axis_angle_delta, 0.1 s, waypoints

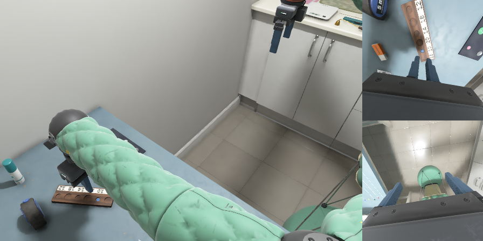R 542 36 1154, 0 0 -100, 0 -100 0, 110. L 773 666 937, 0 0 -100, 0 -100 0, 17. Camera 353 871 1560, 41 -60 -69, -82 -57 1

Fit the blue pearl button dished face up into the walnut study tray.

right position: 0.1 0.1 -0.1; rotation: 0.77 -0.56 0.30 0.1
left position: -0.1 0.0 1.1; rotation: -0.51 0.06 -0.86 0.2
